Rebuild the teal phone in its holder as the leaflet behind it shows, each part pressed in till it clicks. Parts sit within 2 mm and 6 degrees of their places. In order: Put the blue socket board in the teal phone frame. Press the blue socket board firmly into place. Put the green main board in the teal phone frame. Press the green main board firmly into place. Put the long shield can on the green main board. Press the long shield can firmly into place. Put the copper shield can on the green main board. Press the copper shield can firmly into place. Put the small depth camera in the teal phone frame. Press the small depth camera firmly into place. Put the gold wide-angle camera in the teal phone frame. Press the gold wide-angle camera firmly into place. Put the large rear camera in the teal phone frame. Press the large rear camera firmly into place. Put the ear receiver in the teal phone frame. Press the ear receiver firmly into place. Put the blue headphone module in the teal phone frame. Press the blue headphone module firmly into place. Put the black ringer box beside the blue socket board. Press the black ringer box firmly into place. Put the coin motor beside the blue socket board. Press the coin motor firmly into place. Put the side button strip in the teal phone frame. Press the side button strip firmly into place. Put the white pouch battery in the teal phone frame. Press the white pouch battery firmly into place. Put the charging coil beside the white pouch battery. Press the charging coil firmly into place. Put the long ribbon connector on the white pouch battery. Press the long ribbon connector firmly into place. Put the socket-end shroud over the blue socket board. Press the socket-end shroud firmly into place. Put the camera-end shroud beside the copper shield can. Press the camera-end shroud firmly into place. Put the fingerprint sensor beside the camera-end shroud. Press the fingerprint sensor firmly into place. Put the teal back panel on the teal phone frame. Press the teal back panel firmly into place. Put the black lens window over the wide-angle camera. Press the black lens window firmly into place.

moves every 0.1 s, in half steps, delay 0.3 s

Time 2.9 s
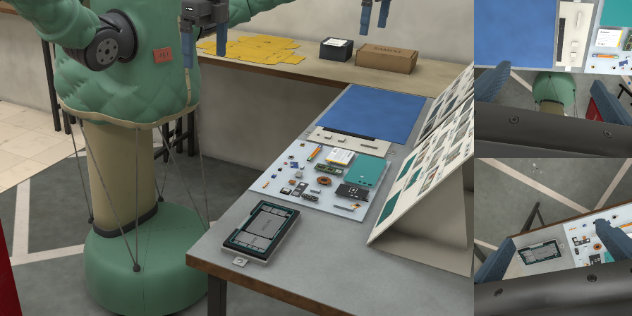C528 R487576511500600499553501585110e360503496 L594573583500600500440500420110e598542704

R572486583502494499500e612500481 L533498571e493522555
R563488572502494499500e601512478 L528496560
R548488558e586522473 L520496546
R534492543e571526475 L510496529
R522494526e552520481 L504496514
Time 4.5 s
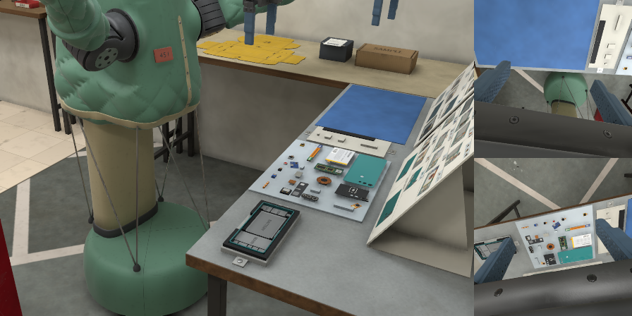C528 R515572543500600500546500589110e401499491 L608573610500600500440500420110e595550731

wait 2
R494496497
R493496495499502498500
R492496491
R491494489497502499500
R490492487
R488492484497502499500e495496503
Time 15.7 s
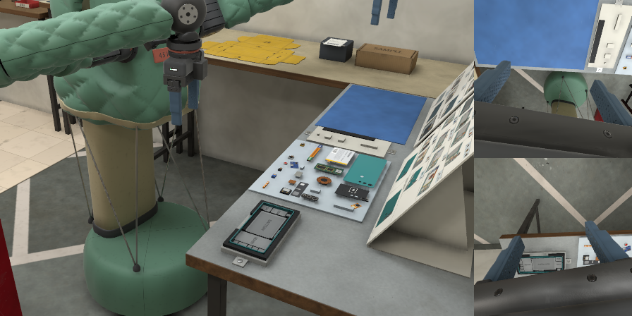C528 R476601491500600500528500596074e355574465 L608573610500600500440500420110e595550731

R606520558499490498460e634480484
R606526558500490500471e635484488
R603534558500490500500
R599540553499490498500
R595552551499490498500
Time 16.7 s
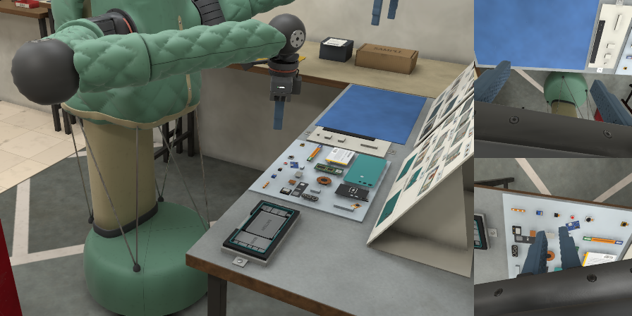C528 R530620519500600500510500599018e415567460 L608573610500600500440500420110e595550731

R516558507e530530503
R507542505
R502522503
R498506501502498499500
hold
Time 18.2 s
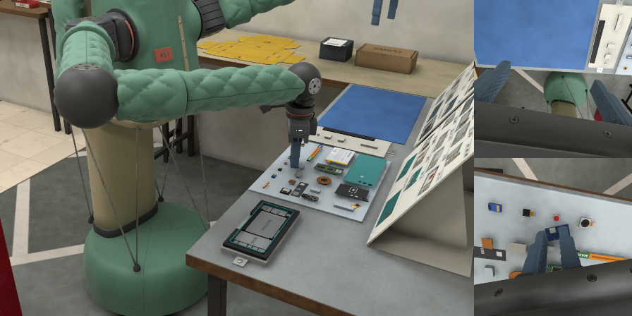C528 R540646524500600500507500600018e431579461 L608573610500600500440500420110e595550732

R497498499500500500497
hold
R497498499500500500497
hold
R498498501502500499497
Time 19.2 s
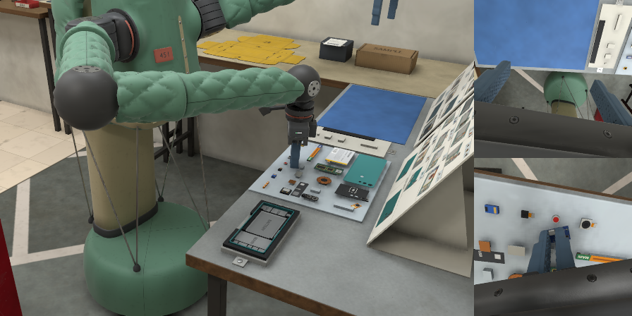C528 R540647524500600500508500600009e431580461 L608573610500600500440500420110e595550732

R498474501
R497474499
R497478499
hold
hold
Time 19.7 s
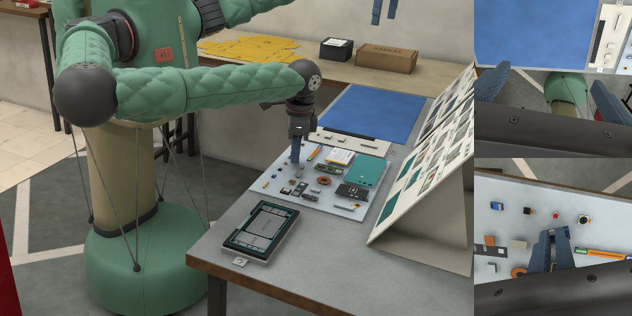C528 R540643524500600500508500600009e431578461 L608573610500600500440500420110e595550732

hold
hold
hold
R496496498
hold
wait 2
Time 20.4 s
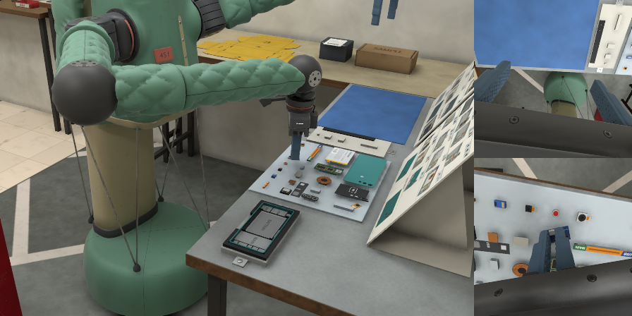C528 R540642524500600500508500600009e431577461 L608573610500600500440500420110e595550732

R495490491500508500500
R491480480498522501500
R486472460500544500500e480486498
R481474444500562500500
R479476429500574500500
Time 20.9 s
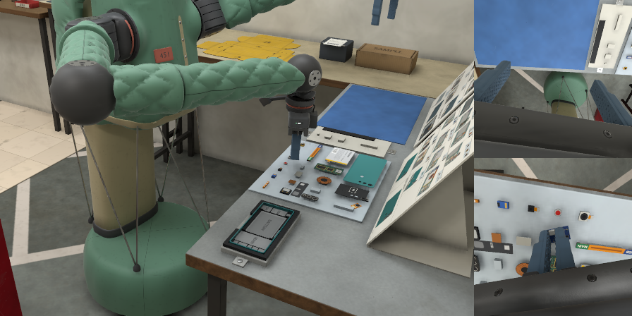C528 R540640522500600500512500599009e430577461 L608573610500600500440500420110e595550732

R478482423500580500500
R477486421500580500500e459500494
R475490422500578500500e460496496
R476492419499580498500
R477496421499580498500
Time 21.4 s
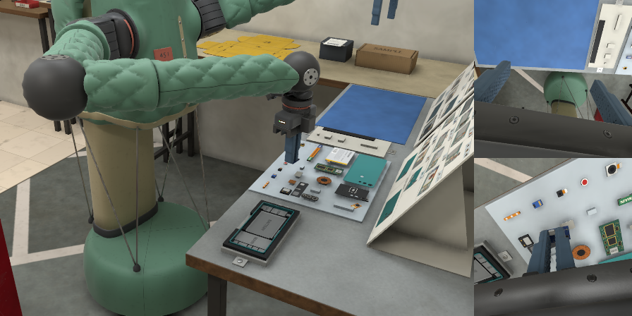C528 R535635506500600500567500574009e419574459 L608573610500600500440500420110e595550732

R477498421500580500500
R476502424500580500500e476504498
R477504425498576501500
R480506435498568501500
R483510447500558500500
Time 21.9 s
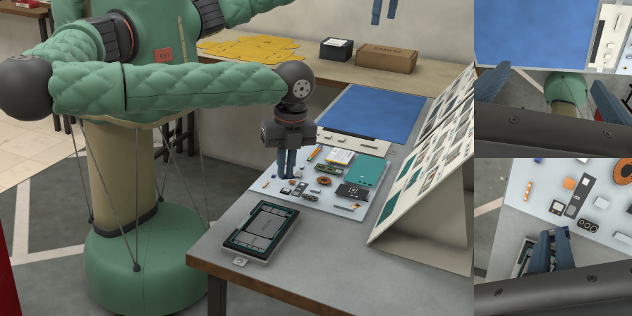C528 R529634485500600500600500509009e407575458 L608573610500600500440500420110e595550732

R488510463499544498500
R492510475499528498500
R494512482500516500500
R495514491
R498514497
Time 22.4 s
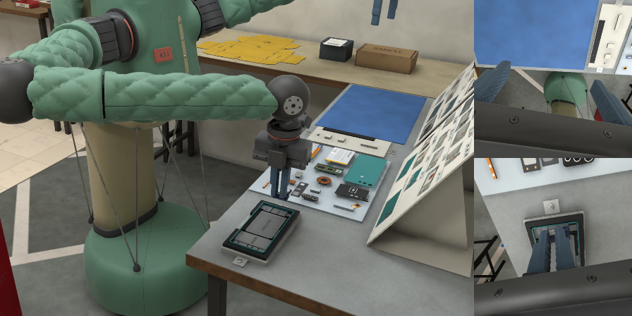C528 R525637470500600500591500458009e399576458 L608573610500600500440500420110e595550732

hold
R499500503
hold
hold
R498496501
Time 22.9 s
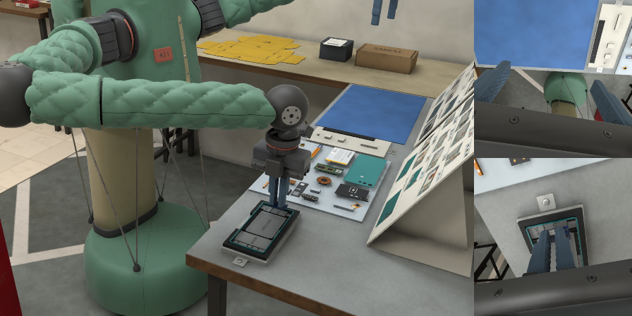C528 R525641468500600500589500454009e399578457 L608573610500600500440500420110e595550732

hold
hold
R499496503
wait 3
R499508503
R499518503e516504500
R499516503
R498504501
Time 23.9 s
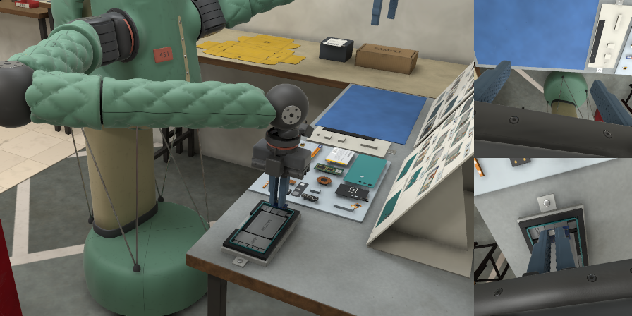C528 R525640468500600500589500454009e399578457 L608573610500600500440500420110e595550732

hold
R498498501498502501504
hold
R499498503499500498500
hold
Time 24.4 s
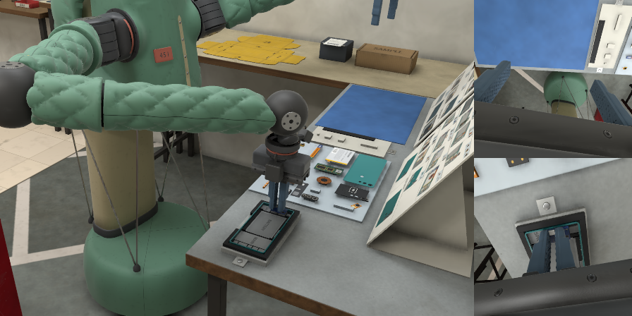C528 R525644469500600500589500454009e399578457 L608573610500600500440500420110e595550732

hold
R498494501
R498490501
hold
hold
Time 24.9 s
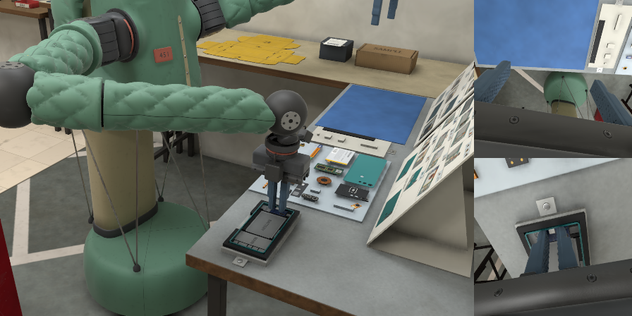C528 R525644469500600499589499454013e399578457 L608573610500600500440500420110e595550732

hold
R499498494490500506488
R498500489479500512500
R500500488474500515500
R500500488477500511500
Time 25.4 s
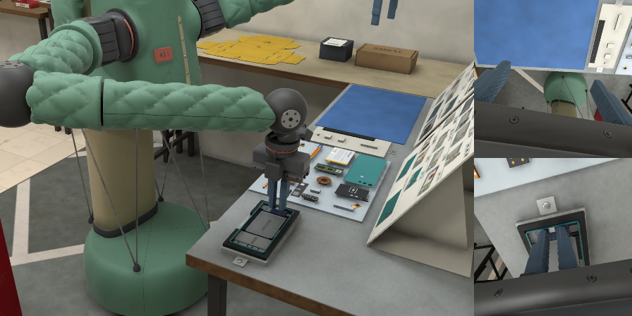C528 R525643469500600499589499454013e399578457 L608573610500600500440500420110e595550732

R498502492485500506500
R496506498495500503500
R498504501
hold
hold
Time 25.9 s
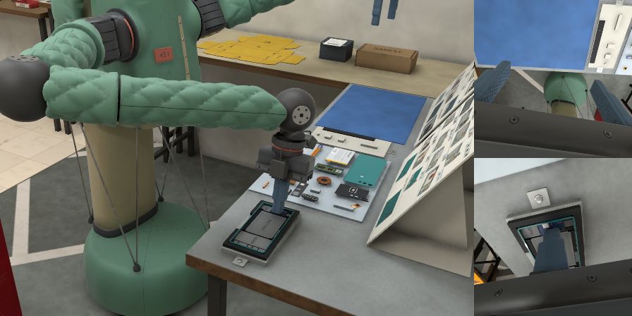C528 R525644466491598482589500454000e405575458 L608573610500600500440500420110e595550732

R498506501
R498512501
R498518501
R498522501
hold
hold
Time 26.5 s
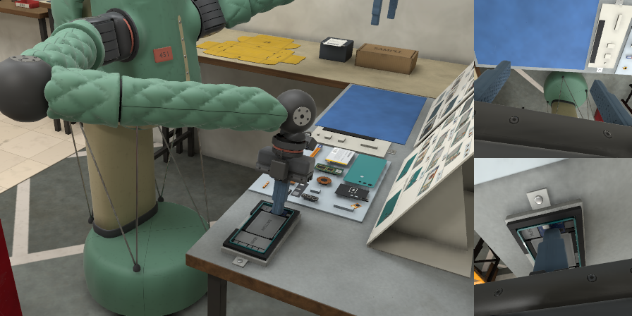C528 R525645466490598481589500454000e406575458 L608573610500600500440500420110e595550732

R498502501
R500482504502502499540
R513462522501520495540e525484504
R528448544501540490537
R539452563499554487500
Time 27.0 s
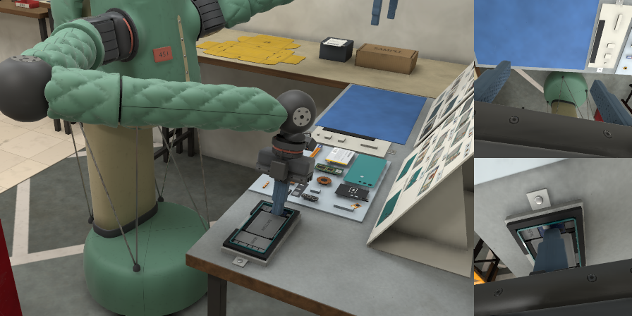C528 R525645466490598481589500454000e406575458 L608573610500600500440500420110e595550731

R547464572501562486500
R550480573504564486500
R552486574505566488500e569494511
R552492574505566488500
R552492576505566488500
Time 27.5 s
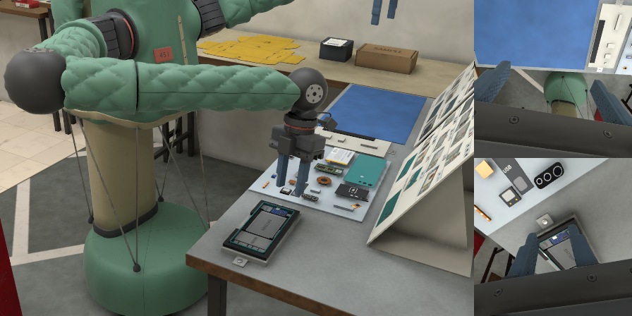C528 R533636477492599485566494425041e414571459 L608573610500600500440500420110e595550732

R551498575506564490500
R552500576506564490500
R551508575505566493500e574504519
R549514571506562494500
R541516562506554494500
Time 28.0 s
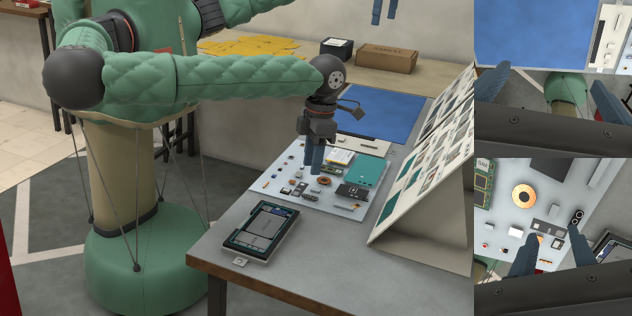C528 R547634497496600493512493401041e429570462 L608573610500600500440500420110e595550732

R534518550504544495500
R523520535502528496500
R516522528503514498500
R505514513502506499500
R500504504
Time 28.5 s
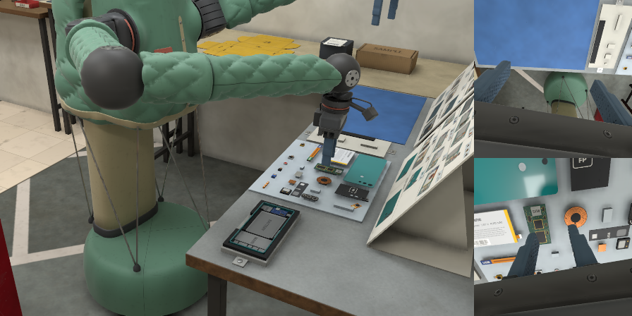C528 R560638514499600499460498408041e444571466 L608573610500600500440500420110e595550732

hold
hold
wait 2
R496498498
hold
hold
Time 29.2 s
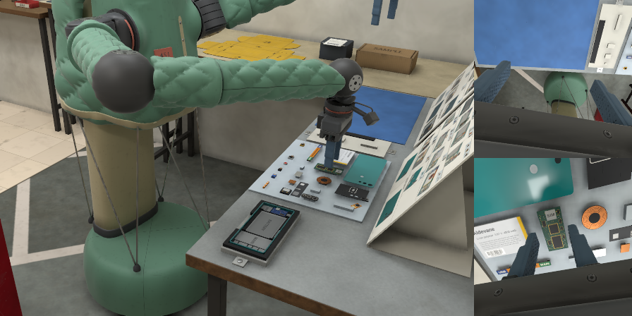C528 R562641518500600500454500411041e447573467 L608573610500600500440500420110e595550732

hold
R498512501
R498524501
R498524501
R498514501
R498506501
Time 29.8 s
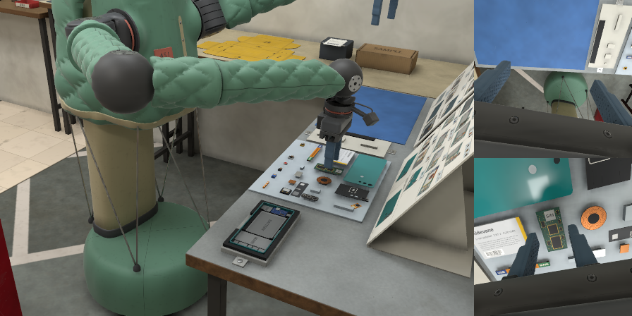C528 R562642518500600500454500411041e447574467 L608573610500600500440500420110e595550732

R497500499
hold
R497498499502500499497
hold
hold
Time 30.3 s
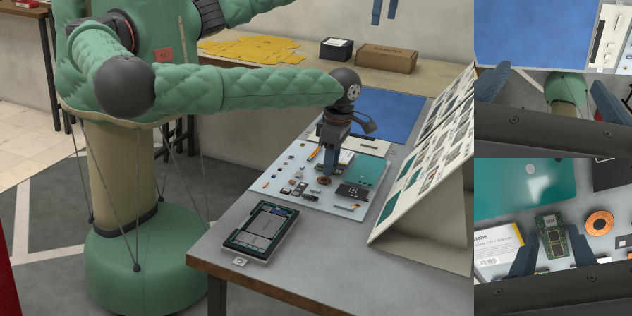C528 R562647518500600500454500411041e448576467 L608573610500600500440500420110e595550732

R498496501500500500497
hold
R497498499500500500497
R497498499
R497498499500500500497
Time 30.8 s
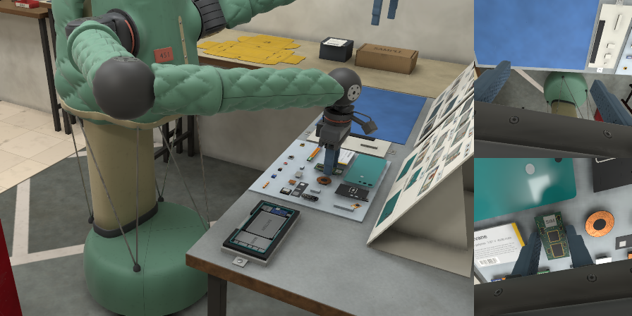C528 R562647518500600500454500411035e447576466 L608573610500600500440500420110e595550732

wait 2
R497496499
R497490499
R497482499
R498476501e506492503
R498474501e506490503
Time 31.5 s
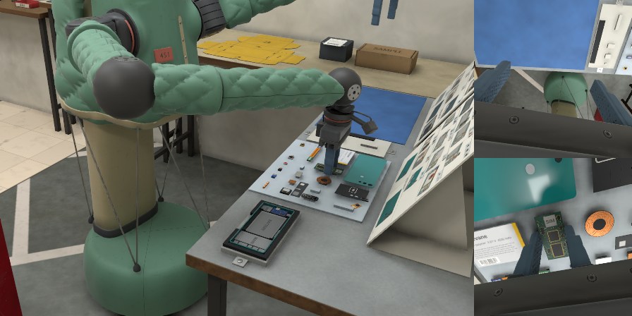C528 R562646518500600500454500411032e447576466 L608573610500600500440500420110e595550732

R498476501e506492503
R497482499
hold
R497494499
hold
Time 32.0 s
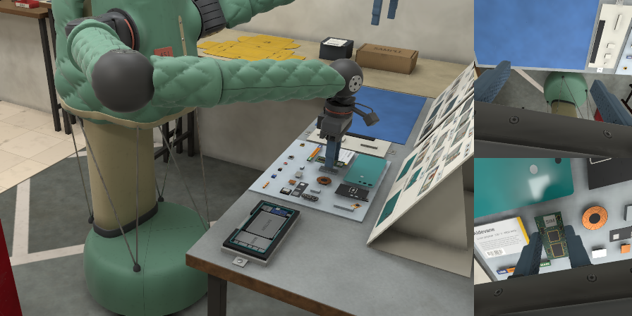C528 R562641518500600500454500411032e447573467 L608573610500600500440500420110e595550732

hold
R487488487
R476480468
R457474439499500498500
R441474416
R432478401
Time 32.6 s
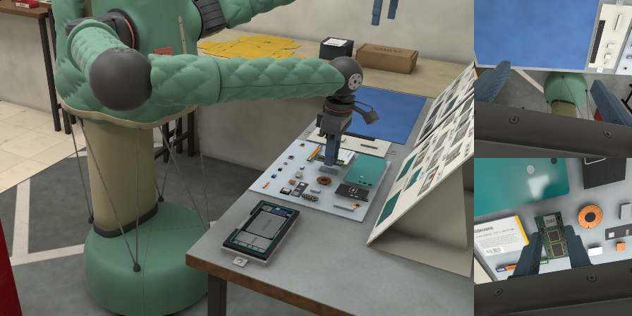C528 R561639516500600500454500411032e446572466 L608573610500600500440500420110e595550732

R428484394e416504480
R428490394e421506484
R427492392e420508487
R425498391
R425500391
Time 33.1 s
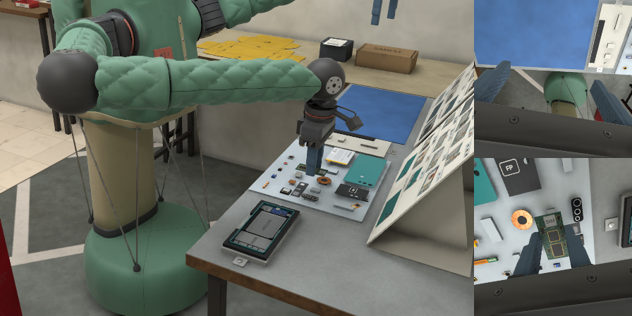C528 R546634492501600500454500411032e425572461 L608573610500600500440500420110e595550732

R427504392
R428506394e441512498
R433512402
R439514413
R453518432
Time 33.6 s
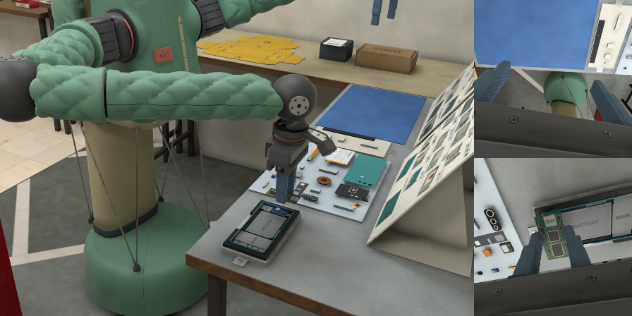C528 R526635463501600500454500411032e401575458 L608573610500600500440500420110e595550732

R466518450
R480518470
R488518484
R494518494
R496514500
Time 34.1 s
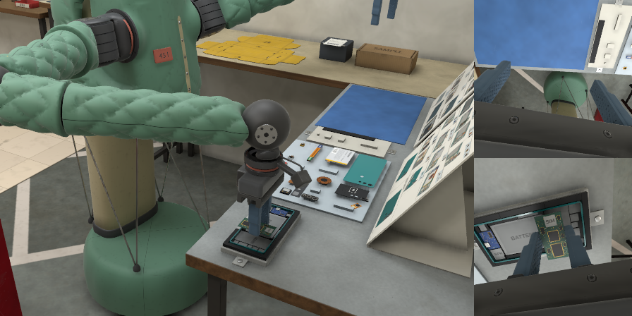C528 R514640444500600500454500411032e388578458 L608573610500600500440500420110e595550732

hold
R499500503
hold
hold
hold
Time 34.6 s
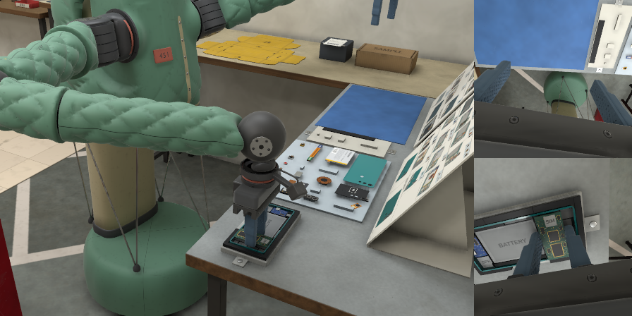C528 R512644442500600500454500411032e386580458 L608573610500600500440500420110e595550731

hold
R499496503
R500494504
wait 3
R499498503
hold
R501500502
R498500501501502502500
R498500501
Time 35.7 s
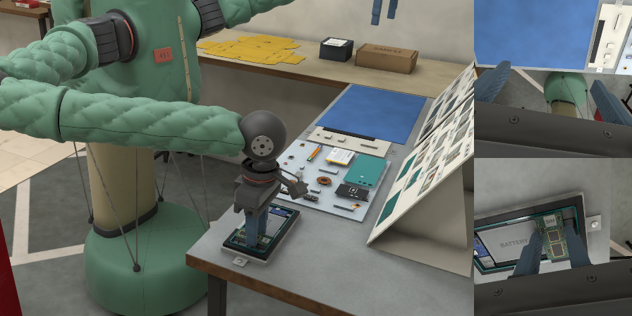C528 R513644443500600500454500411032e387580458 L608573610500600500440500420110e595550732

R499500503498500501504
R499498503
hold
R498492501
R498490501
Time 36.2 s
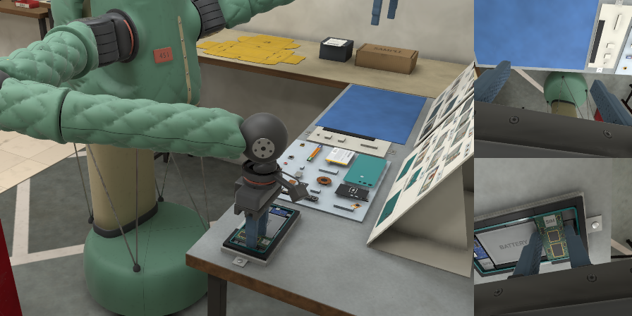C528 R513645443499600500454500411036e387580458 L608573610500600500440500420110e595550731

R499490503
R499494503
hold
hold
R496498505502500499464
